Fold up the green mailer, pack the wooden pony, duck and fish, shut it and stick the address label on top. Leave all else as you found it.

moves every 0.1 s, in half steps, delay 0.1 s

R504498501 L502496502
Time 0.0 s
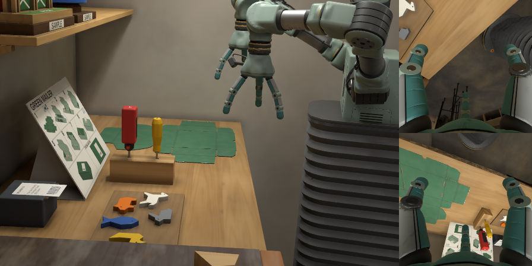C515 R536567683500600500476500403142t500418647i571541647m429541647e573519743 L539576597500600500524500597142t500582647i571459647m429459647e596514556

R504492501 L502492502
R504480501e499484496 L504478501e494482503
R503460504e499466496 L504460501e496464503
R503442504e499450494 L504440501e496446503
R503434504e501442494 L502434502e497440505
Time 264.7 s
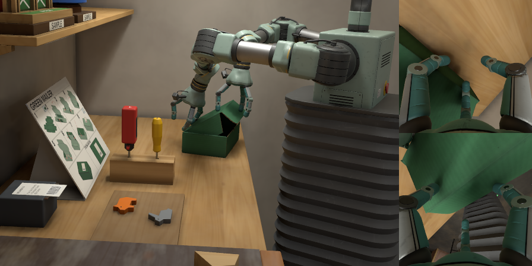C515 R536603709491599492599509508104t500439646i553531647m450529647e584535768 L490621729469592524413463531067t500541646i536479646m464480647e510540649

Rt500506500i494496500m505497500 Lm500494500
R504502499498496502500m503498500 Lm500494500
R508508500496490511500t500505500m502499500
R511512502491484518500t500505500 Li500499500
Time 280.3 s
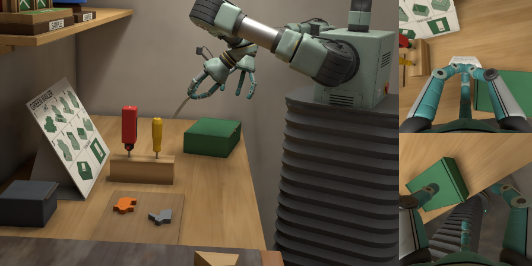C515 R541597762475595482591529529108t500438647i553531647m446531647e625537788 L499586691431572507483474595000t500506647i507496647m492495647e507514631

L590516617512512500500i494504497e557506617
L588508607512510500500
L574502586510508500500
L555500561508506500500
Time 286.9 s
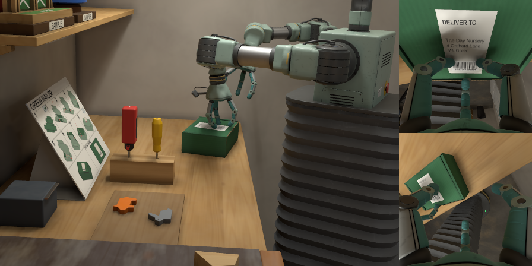C515 R542597761475595482591529529108t500438647i553531647m446531647e625536788 L525619719513599496477507597050t500532646i528484646m471483647e512545652

Lt500510500i509495501m495497500
L505498495t500509500i510494501
L505492493500498502500t500508500i510494501
L503482493502498508500t500503501
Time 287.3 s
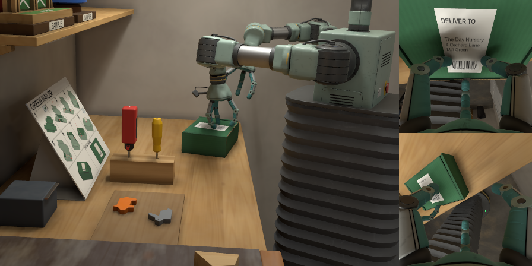C515 R542597762475595482591529529108t500438647i553531647m446531647e625537788 L525618719513599496477507597064t500542646i533481646m466481647e512545652

L497474496505500513500t500498501
L494470499505500517500t500496501i498501500
L488486500505500517500t500496500i496502500
L486504501505500515500
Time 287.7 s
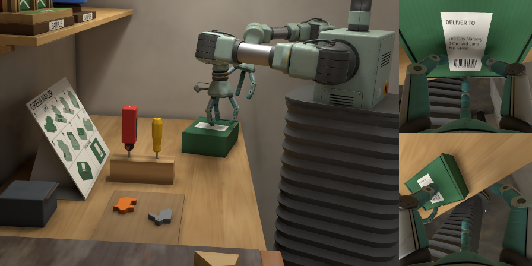C515 R541597761475595482591529529108t500438647i553531647m446531647e625537788 L524615719506600498476503597067t500541647i538478647m466480647e511542651

L490526500i497502500
L496534499
L500530498
L500514498
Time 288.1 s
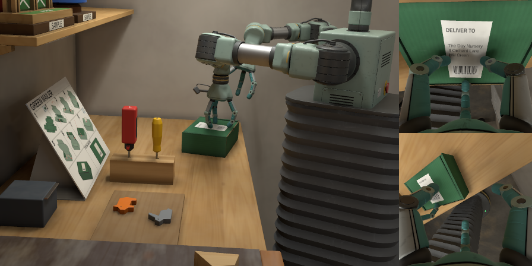C515 R542597762475595482591529529108t500438647i553531647m446531647e625537788 L522619720500600500476500597064t500540647i534480647m466480647e511543651

L502492498i500501500
L500474498
L492462500
L482462501
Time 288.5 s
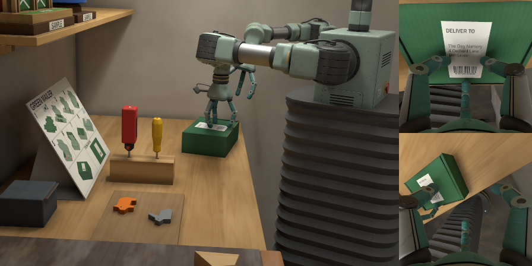C515 R541597762475595482591529529108t500438647i553531647m446531647e625537788 L522617720500600500476500597063t500540646i534480647m466480647e511543652

L476482503
L474506503
L480528504
L490540500
